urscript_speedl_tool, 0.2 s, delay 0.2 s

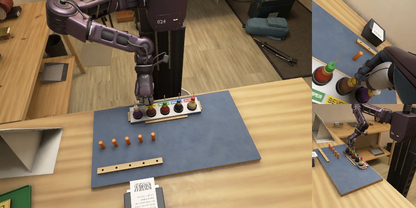R -58 601 449, 0 100 -3, -2 -3 -100, 0, tips 12 35 105, 20 41 105, 5 43 105, -8 33 54, -18 33 49. Base. Camera 719, -5 81 59, 100 6 0

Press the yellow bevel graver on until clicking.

speedl(in_tool([0.002, -0.005, 0.010, 0.00, 0.00, 0.00]), a=5)
rq_move(255)
set_thumb([0.000, 0.000, 0.000])
set_index([0.000, 0.000, 0.000])
set_middle([0.000, 0.000, 0.000])
set_ring([0.000, 0.000, 0.000])
set_little([0.000, 0.000, 0.000])
set_base([0.000, 0.000, 0.00])
